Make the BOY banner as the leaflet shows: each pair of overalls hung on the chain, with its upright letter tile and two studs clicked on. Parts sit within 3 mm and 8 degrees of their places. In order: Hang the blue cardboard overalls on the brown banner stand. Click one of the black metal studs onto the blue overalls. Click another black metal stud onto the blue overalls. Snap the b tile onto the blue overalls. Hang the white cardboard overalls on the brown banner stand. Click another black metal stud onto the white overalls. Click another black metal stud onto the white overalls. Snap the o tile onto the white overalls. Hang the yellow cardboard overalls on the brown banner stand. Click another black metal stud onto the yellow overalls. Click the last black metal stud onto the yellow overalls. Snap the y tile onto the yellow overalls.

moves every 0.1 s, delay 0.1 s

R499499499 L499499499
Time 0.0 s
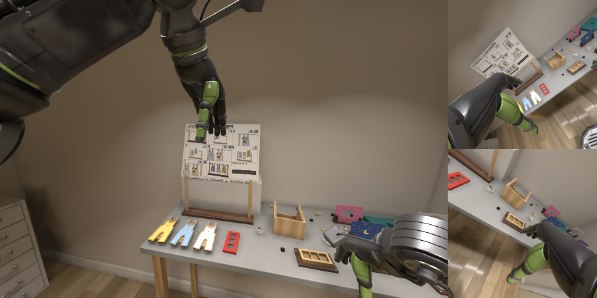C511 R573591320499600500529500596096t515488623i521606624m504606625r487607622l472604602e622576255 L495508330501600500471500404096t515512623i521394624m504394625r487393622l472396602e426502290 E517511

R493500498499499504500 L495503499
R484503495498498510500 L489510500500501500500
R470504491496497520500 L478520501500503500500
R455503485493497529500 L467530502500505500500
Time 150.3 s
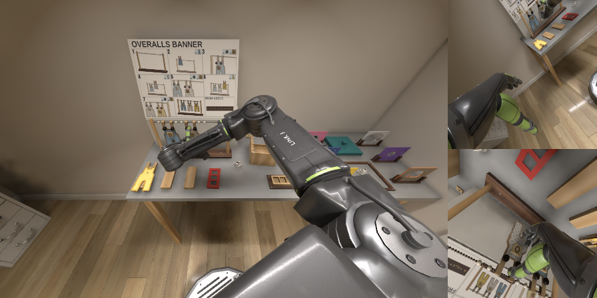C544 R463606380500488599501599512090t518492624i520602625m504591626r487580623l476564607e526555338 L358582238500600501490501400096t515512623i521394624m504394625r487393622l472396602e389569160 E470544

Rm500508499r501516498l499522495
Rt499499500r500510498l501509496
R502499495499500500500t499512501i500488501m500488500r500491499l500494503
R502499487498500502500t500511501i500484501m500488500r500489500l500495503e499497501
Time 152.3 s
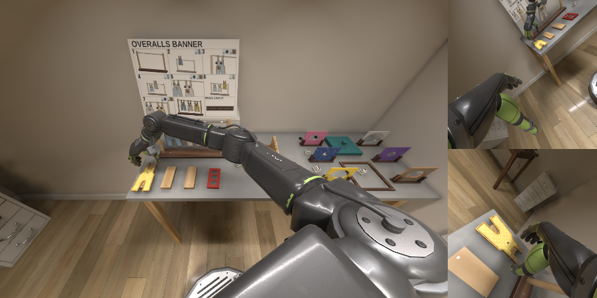C544 R417624357501599511401503485064t515507625i521586625m504586625r488587622l472589609e510575329 L358582238500600501490501400096t515512623i521394624m504394625r487393622l472396602e389569160 E470544

R500514500496505501500
hold
R502501500500500500500
R501499499
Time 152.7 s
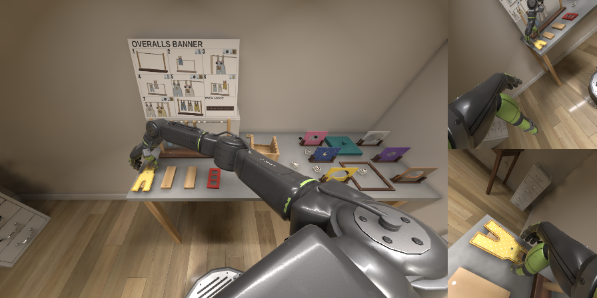C544 R415630356500600500400500496064t515507625i521586625m504587625r488587622l472589609e506577326 L358582238500600501490501400096t515512623i521394624m504394625r487393622l472396602e389569160 E470544

hold
hold
hold
R503498501
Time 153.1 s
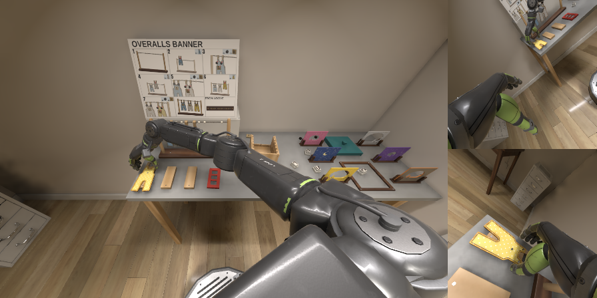C544 R415630356500600500400500495064t515507625i521586625m504587625r488587622l472589609e506577326 L358582238500600501490501400096t515512623i521394624m504394625r487393622l472396602e389569160 E470544

hold
hold
hold
R501502498
R501506498
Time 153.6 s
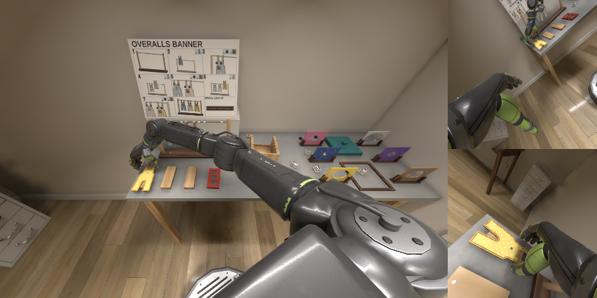C544 R415630357500600500400500495064t515507625i521586625m504587625r488587622l472589609e506577326 L358582238500600501490501400096t515512623i521394624m504394625r487393622l472396602e389569160 E470544

R501508498
R501508498
R502507498
R502505499
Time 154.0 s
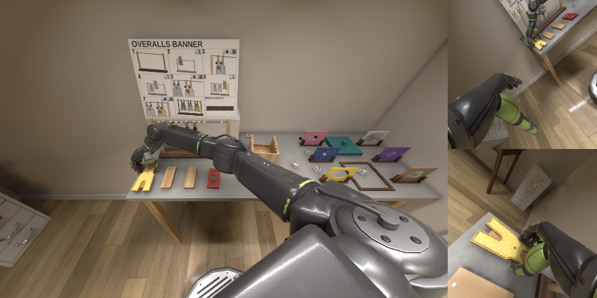C544 R415634356500600500400500495064t515507625i521586625m504587625r488587622l472589609e506579325 L358582238500600501490501400096t515512623i521394624m504394625r487393622l472396602e389569160 E470544

hold
R501499499501499501500
hold
R502499500500500500500
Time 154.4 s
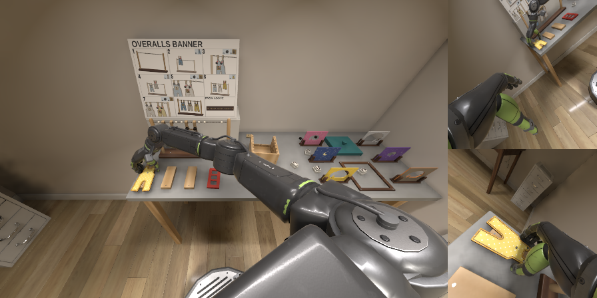C544 R415635356500600500400500495064t515507625i521586625m504587625r488587622l472589609e506580325 L358582238500600501490501400096t515512623i521394624m504394625r487393622l472396602e389569160 E470544

Re498495500
R501498499
hold
Rt500505500i500494500m500494500r500495500l500496500
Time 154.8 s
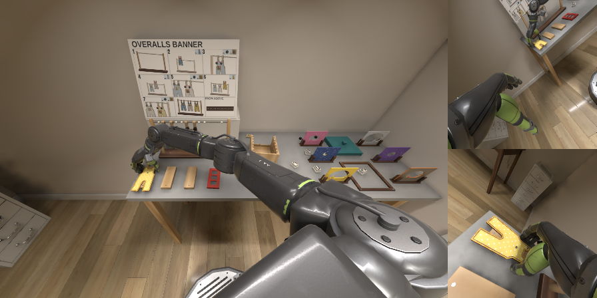C544 R415635356500600500400500495064t515507625i521586625m504587625r488587622l472589609e506579325 L358582238500600501490501400096t515512623i521394624m504394625r487393622l472396602e389569160 E470544

Rt500511500i500488500m500488500r500489500l500490500
Ri500488500m500488500r500488500l500490500
Rt500509500i500495500m500495500r500495500l500492499
Rt500499500i500499500m500501500r500495500l500494500
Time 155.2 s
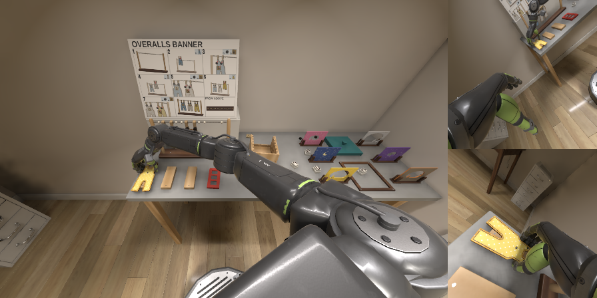C544 R415635356500600500400500495046t515515625i521576626m504576625r488575622l472577609e506579325 L358582238500600501490501400096t515512623i521394624m504394625r487393622l472396602e389569160 E470544

Rt500504499i500498499m500500499
Rt500509498i500495499m500498499
Rt500512498i500494499m500497499r500498499
R502497500
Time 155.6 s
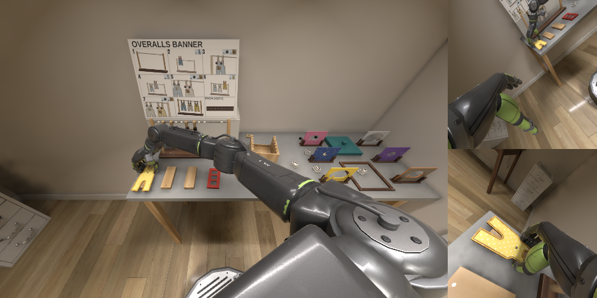C544 R415635356500600500400500495045t515515624i521576625m504576625r488574622l472574609e506579325 L358582238500600501490501400096t515512623i521394624m504394625r487393622l472396602e389569160 E470544

R502489499t500511499i500492500m500496500l500498500
R502478499501500500500i500492499
R504463500505500500500r500499500
R509451500509500500500i500493499
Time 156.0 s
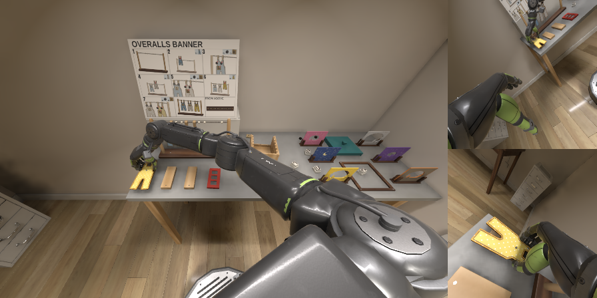C544 R415629356500600502400500495044t515515624i521575625m504574625r488573621l472572609e507577327 L358582238500600501490501400096t515512623i521394624m504394625r487393622l472396602e389569160 E470544

R521453501515500500500
R531461502520500500500
R540470503523500500500e546484518
R549478504527500500500e553486515
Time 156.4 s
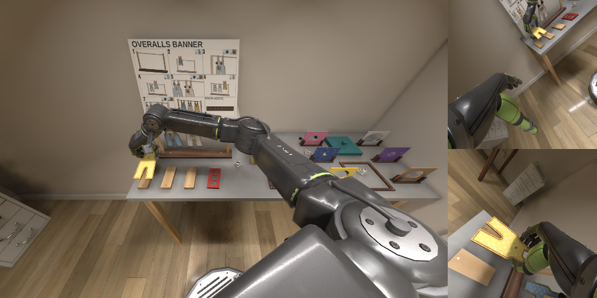C544 R425610358500596528400501496044t515515624i521575626m504575625r488574622l472572609e522570335 L358582238500600501490501400096t515512623i521394624m504394625r487393622l472396602e389569160 E470544

R556486505531499500500
R559491505533499500500
R561494505534500500500
R561495505534500500500
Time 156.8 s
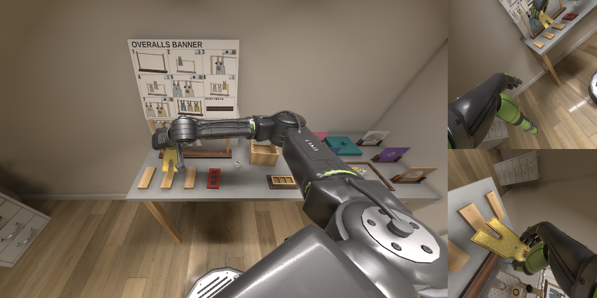C544 R449603363500572570400503497044t515515624i521575626m504575625r488574622l472572609e547567340 L358582238500600501490501400096t515512623i521394624m504394625r487393622l472396602e389569160 E470544

R561494507534500500500
R562494511533500500500e557508483
R558495516530500499500e555503480
R549495524526500499500
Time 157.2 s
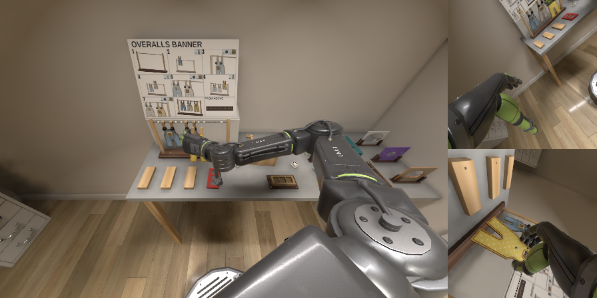C544 R476599368500529596400503499044t515515624i521575626m504575625r488574622l472572609e572570335 L358582238500600501490501400096t515512623i521394624m504394625r487393622l472396602e388569160 E470544

R536497529520500500500
R518500527511500500500
R505500520505500499500
R500499510
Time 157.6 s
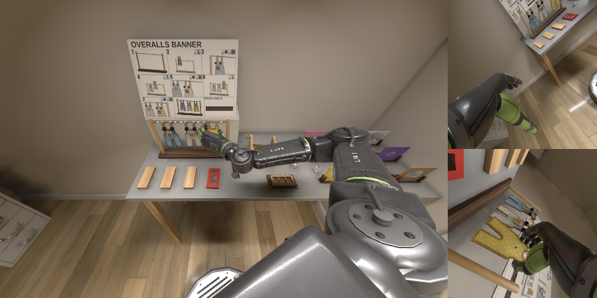C544 R488597380499504600400504499044t515515624i521575626m504575625r488574622l472572609e586571328 L357582238500600501490501400096t515512623i521394624m504394625r487393622l472396602e388569160 E470544

hold
hold
hold
hold
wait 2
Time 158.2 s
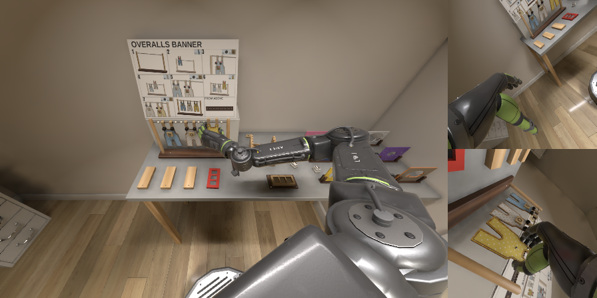C544 R488597381500504600400505499044t515515624i521575626m504575625r488574622l472572609e586571328 L358582238500600501490501400096t515512623i521394624m504394625r487393622l472396602e388569160 E470544

hold
R500499503500499500500
R500498507500498501500
R501500508
R502503506501499500500
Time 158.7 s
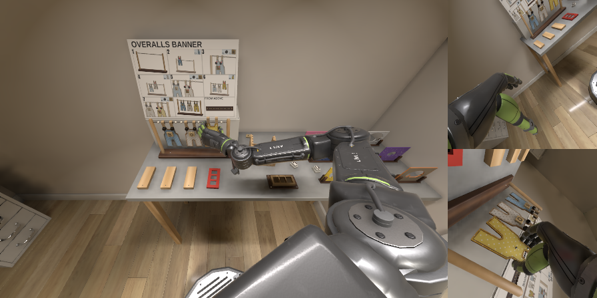C544 R488597384498504600400504498044t515515624i521575626m504575625r488574622l472572609e586571328 L358582238500600501490501400096t515512623i521394624m504394625r487393622l472396602e388569160 E470544

R501506503502499500500
R501508502503500500500
R501510502503500500500
R501510502503500500500
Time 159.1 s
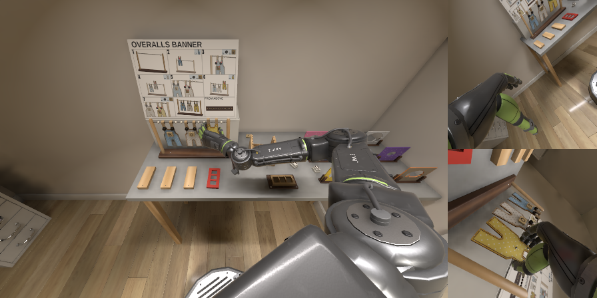C544 R488599385497500600400504497044t515515624i521575626m504575625r488574622l472572609e586573328 L358582238500600501490501400096t515512623i521394624m504394625r487393622l472396602e388569160 E470544

R501508500
R501505500501500500500
R501502500501500500500
hold
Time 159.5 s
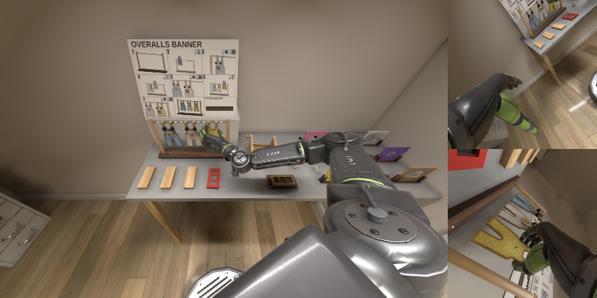C544 R488603385497497600400504497044t515515624i521575626m504574625r488574622l472572609e585575327 L358582238500600501490501400096t515512623i521394624m504394625r487393622l472396602e388569160 E470544

hold
Rt501506499i500497499m500498499
Rt501500500i500500501m500499500r500499500
Rt500498500i500502500m500502500r500502500l500502500
Rt500496500i500504500m500505500r500505500l500505500
Rt500493500i500509499m500510500r500511500l500515500
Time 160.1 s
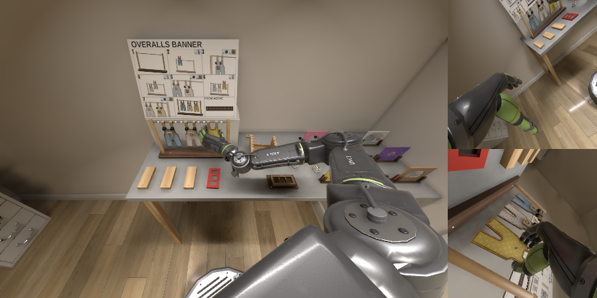C544 R488603385497497600400504497048t515513624i521577626m504576625r488575622l472573610e585575327 L358582238500600501490501400096t515512623i521394624m504394625r487393622l472396602e388569160 E470544

Rt500495500m500508500
R502499499t500499500i500504500
hold
R501499497
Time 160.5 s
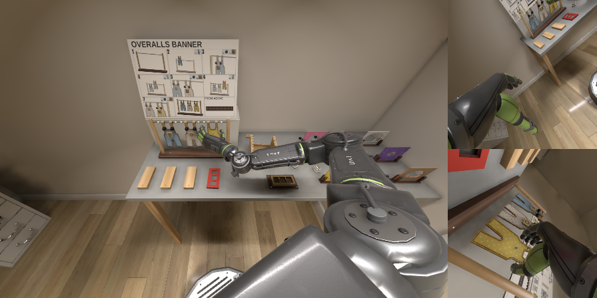C544 R488603385497497600400505497061t515508624i521585625m504584625r487585622l472587609e585575327 L358582238500600501490501400096t515512623i521394624m504394625r487393622l472396602e388569160 E470544

R501499491
R501499484e501498500
R502499479
R502498481
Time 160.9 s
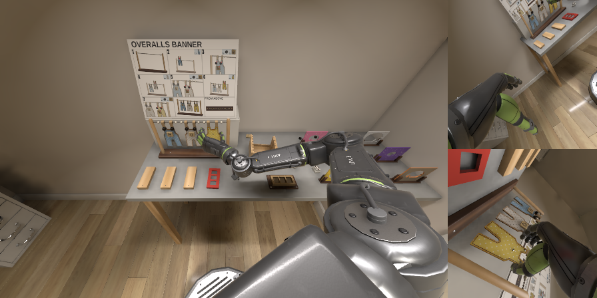C544 R488603380497497600400504497060t515509624i521584626m504585625r488585622l472587609e585575327 L358582238500600501490501400096t515512623i521394624m504394625r487393622l472396602e388569160 E470544

hold
R501499498
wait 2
Ri499501500m500499500
Rt500495501i498506501m500489498r500494499l500498500
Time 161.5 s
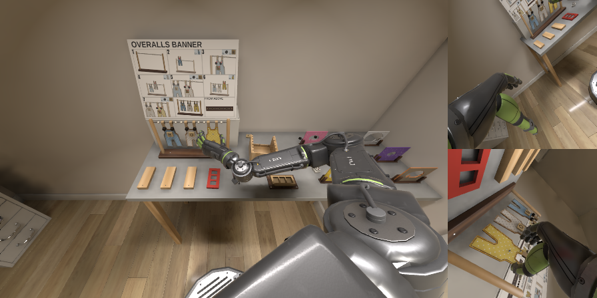C544 R488603376497497600400505497060t515509624i521584626m504585625r488585622l472587609e586576327 L358582238500600501490501400096t515512623i521394624m504394625r487393622l472396602e388569160 E470544

Rt500488500i496514500m501468479r501473488l503481499
Rt501482499i496517498m502463461r502461469l505462487
Rt500484498i496513497m502476457r502466456l506456462
Rt500491498i498507498m501491473r502484460l504475455
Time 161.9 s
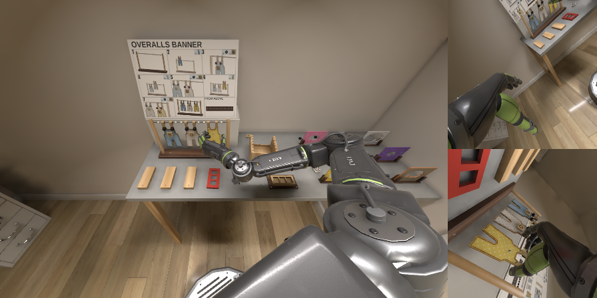C544 R488603376497497600400505497063t515497625i517598625m505552603r488556607l475564607e586576327 L358582238500600501490501400096t515512623i521394624m504394625r487393622l472396602e388569160 E470544

Rm500499490l501493468
Rm500500496l500502488
Rl500501497
Rt500504501i500496501r500500499l500500498
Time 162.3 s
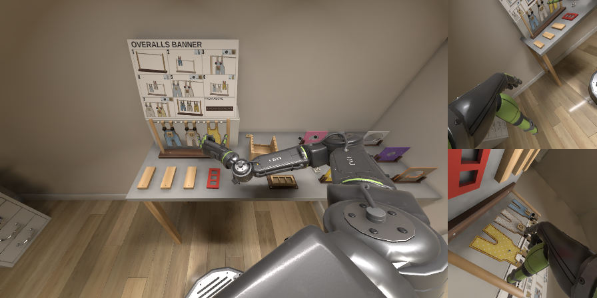C544 R488603376497497600400505497072t515488623i515605623m506544576r490540567l479539562e586576327 L358582238500600501490501400096t515512623i521394624m504394625r487393622l472396602e388569160 E470544

R501499497500502500500t500515501i499482498
R501499493500503500500t500516498i500482496
R501499488497502501500t500513495i500485489
R503499484493501501500t500511489i501488486
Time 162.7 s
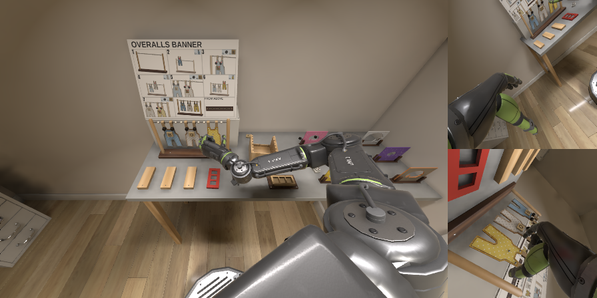C544 R488603375499497600400505499050t515501624i515588622m506544574r490540567l478539560e585576327 L358582238500600501490501400096t515512623i521394624m504394625r487393622l472396602e388569160 E470544

R509498485487501501500t501511485i501489489
R515498487482500502500t501512488i501490494
R520498492477500502500t501512493i501491498
R524499498474501502500t501510498i501495500
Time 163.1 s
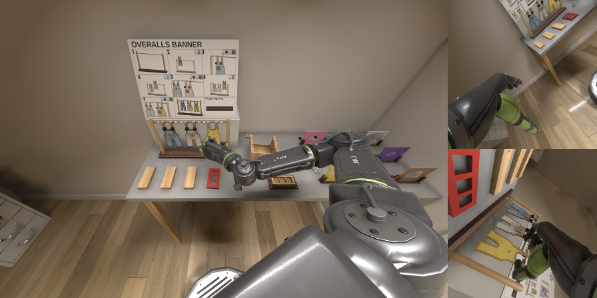C544 R491603369500516599400502500027t516516608i516573608m506544574r490540566l478539560e589573325 L358582238500600501490501400096t515512623i521394624m504394625r487393622l472396602e388569160 E470544

R524499502473502503500t500502499i500496500
R523499504473502503500t500499500i500498500
R522499506473502502500t500499500
R520499507473502502500t501503500
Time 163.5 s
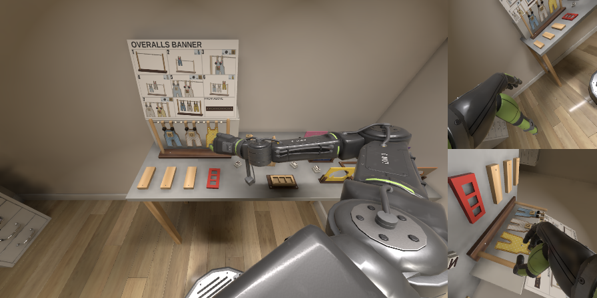C544 R501605369501553585400499501017t516523606i517567608m506544574r490540566l478539560e599563319 L357582238500600501490501400096t515512623i521394624m504394625r487393622l472396602e388569160 E470544

R520500507473502502500t500501500i500498500
R520500507473503502500t500503499i500496499m500500498r500501498l501501498
R521500508473503502500t500501500i500499500m500499500r500501499l501500500
R522500508473503502500t501502500i500501500m500500501
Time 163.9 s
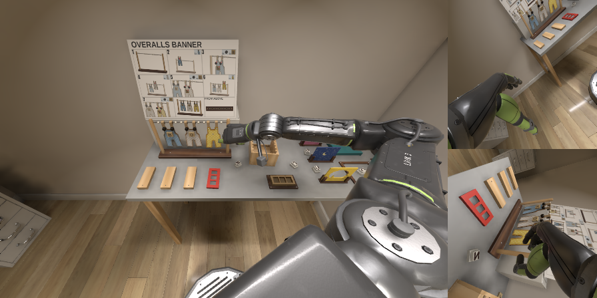C544 R510606371501582557400497506015t517525606i517566607m506544574r490540566l478539559e604557316 L357582238500600501490501400096t515512623i521394624m504394625r487393622l472396602e388569160 E470544

R522500508474503501500r500500501
R520500507476502501500
R519500506479502501500
R517500506483502500500
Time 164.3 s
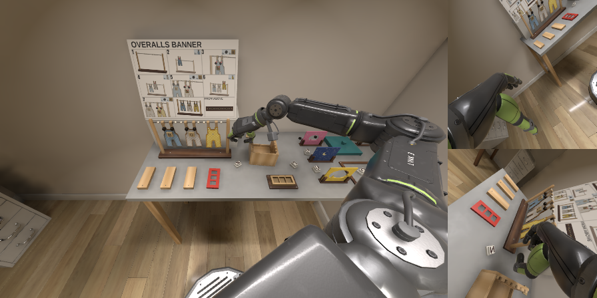C544 R519606373500598522401498511013t518527606i517567608m506544574r490540566l479539560e603556316 L357582238500600501490501400096t515512623i521394624m504394625r487393622l472396602e388569160 E470544

R513500504487501500500
R510501502492501500500
R506501501496501500500
hold
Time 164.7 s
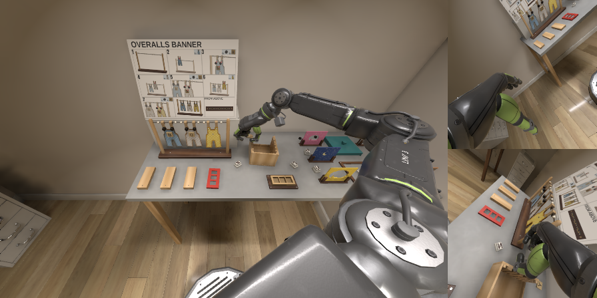C544 R525607374499600502401499513013t518527606i517567608m506544574r490540566l479539560e601557318 L357582238500600501490501400096t515512623i521394624m504394625r487393622l472396602e388569160 E470544

hold
hold
B500494500
B500482500
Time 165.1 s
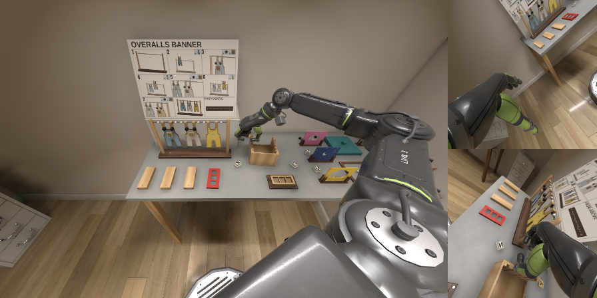C544 R526607374500600500401500513013t518527606i517567608m506544574r490540566l479539560e602557319 L358582238500600501490501400096t515512623i521394624m504394625r487393622l472396602e389569160 E470544

B500470500
B500460500
B499451499
B499445499
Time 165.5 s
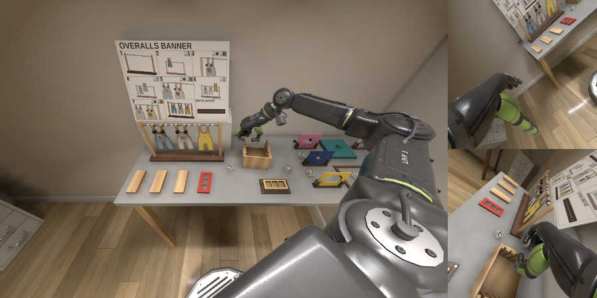C544 R527607375499600500401499513013t518527606i517567608m506544574r490540566l479539560e600557317 L359582239500600501490501401096t515512623i521394624m504394625r487393622l472396602e387569159 E470544

B499443500
B499444500
R499498499 B499447500
B500452499
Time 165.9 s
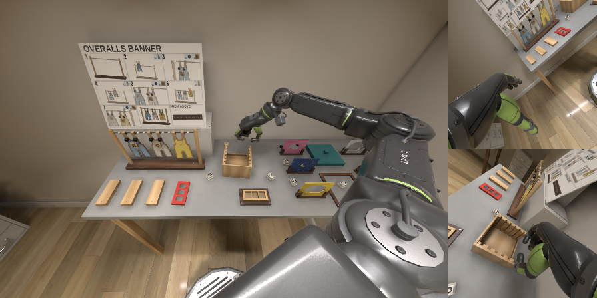C544 R525607374499600500401499513013t518527606i517567608m506544574r490540566l479539560e597557317 L357582238500600501490501400096t515512623i521394624m504394625r487393622l472396602e385569158 E470544

B500460500
B500471500
R497498498500500499500 B500482500
B500493500
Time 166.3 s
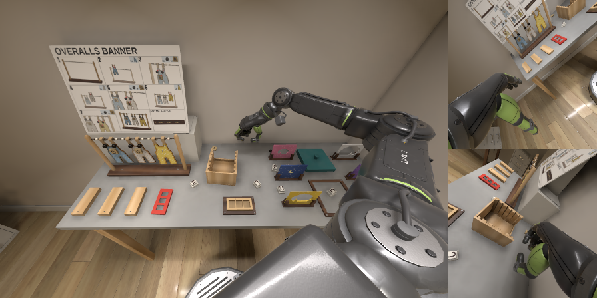C544 R525607374499600500401499513013t518527606i517567608m506544574r490540566l479539560e598557317 L357582238500600500490500400096t515512623i521394624m504394625r487393622l472396602e385569158 E470544

hold
hold
hold
hold
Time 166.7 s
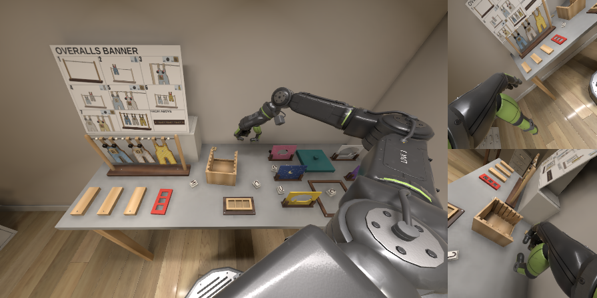C544 R525607374500600500401500513013t518527606i517567608m506544574r490540566l479539560e601557319 L358583238500600501490501400096t515512623i521394624m504394625r487393622l472396602e389569160 E470544

hold
hold
hold
hold
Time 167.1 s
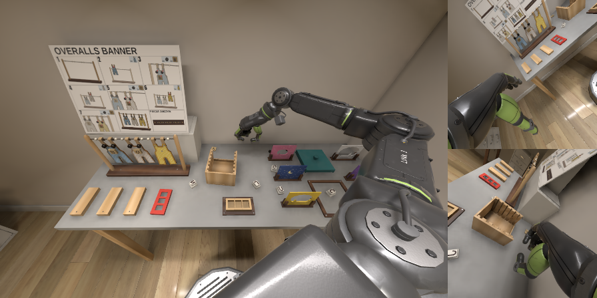C544 R525607374500600500401500513013t518527606i517567608m506544574r490540566l479539560e600557318 L357582238500600501490501400096t515512623i521394624m504394625r487393622l472396602e388569160 E470544

R507502502
R516507507
R529514514
R541521520
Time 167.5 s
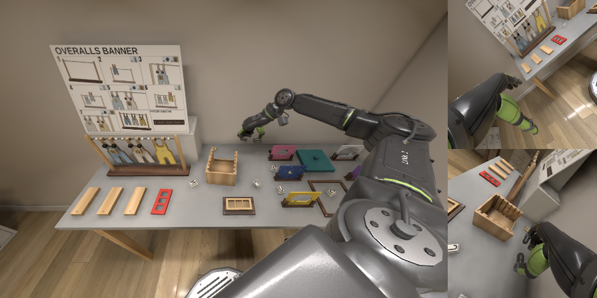C544 R530609377500600500401500513013t518527606i517567608m506544574r490540566l479539560e601557318 L358582238500600501490501400096t515512623i521394624m504394625r487393622l472396602e388569160 E470544

R549526523
R552529525
R548530523500499499500
R541529519
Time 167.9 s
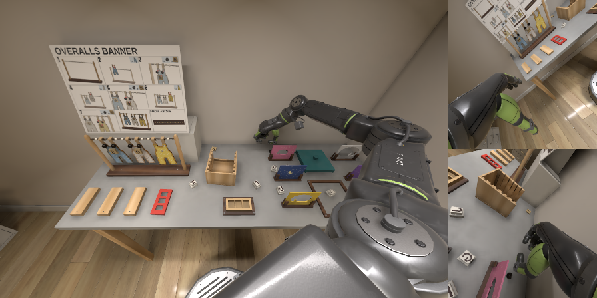C544 R552622387499600500401499513013t518527606i517567608m506544574r490540566l479539560e601560318 L357582238500600501490501400096t515512623i521394624m504394625r487393622l472396602e388569160 E470544

R526524513
R512517506
R504509501
hold
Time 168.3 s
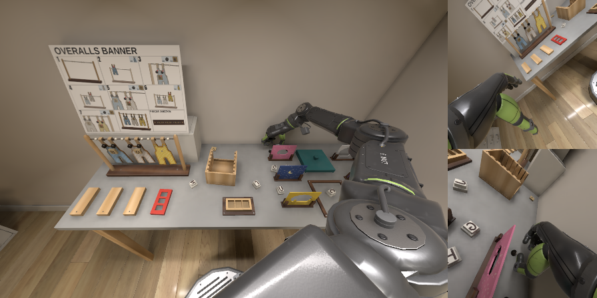C544 R561632392500600500401500512013t518527606i517567608m506544574r490540566l479539560e597564321 L357582238500600501490501400096t515512623i521394624m504394625r487393622l472396602e388569160 E470544

hold
hold
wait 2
R500498500
R499498500
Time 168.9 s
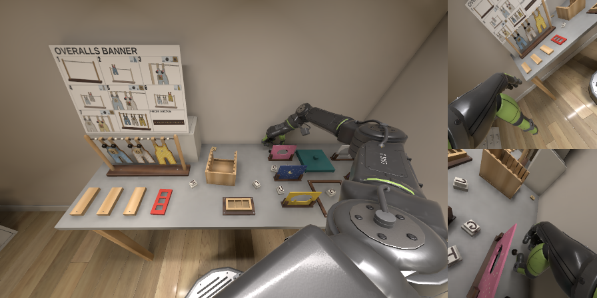C544 R561632392500600500401500512013t518527606i517567608m506544574r490540566l479539560e597565321 L357582238500600501490501400096t515512623i521394624m504394625r487393622l472396602e388569160 E470544

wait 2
R500499499
hold
R501502499
R501507499
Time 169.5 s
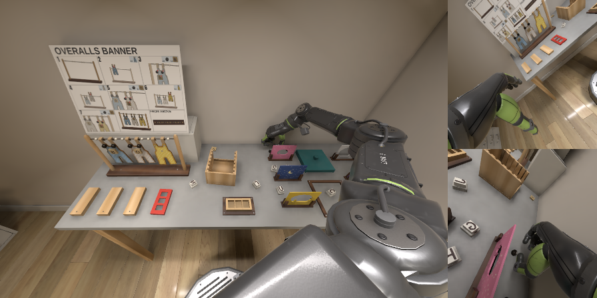C544 R561632392500600500401500512013t518527606i517567608m506544574r490540566l479539560e597565321 L357582238500600501490501400096t515512623i521394624m504394625r487393622l472396602e388569160 E470544

R500511500500499501500e495502504
R500515500
R500515500500499500500
R500515499
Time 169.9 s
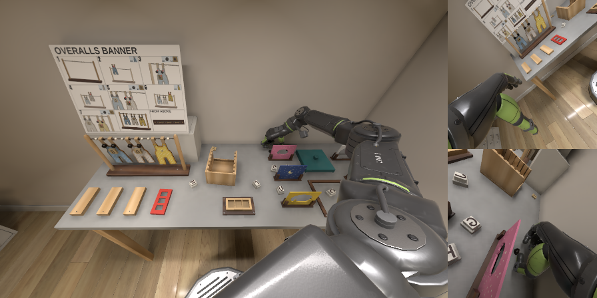C544 R561638392499600500401499512013t518527606i517567608m506544574r490540566l479539560e594567323 L357582238500600501490501400096t515512623i521394624m504394625r487393622l472396602e388569160 E470544

R500512499500499500500
R501507499
R500503499
hold
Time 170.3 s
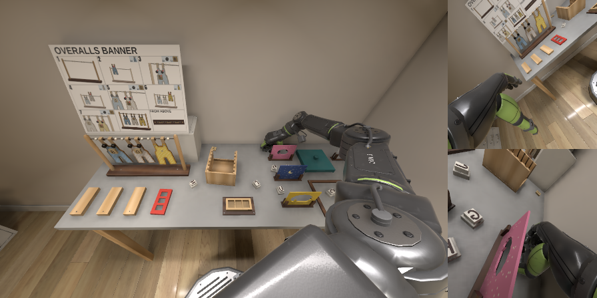C544 R561642392499600500401499510013t518527606i518567607m506544574r490540566l479539560e593569324 L357582238500600501490501400096t515512623i521394624m504394625r487393622l472396602e388569160 E470544

Rt499500500
hold
Rt499499500i499501501
R501500500
R501498500
R501497500500500499500t500505500i500496501
Rt501505500
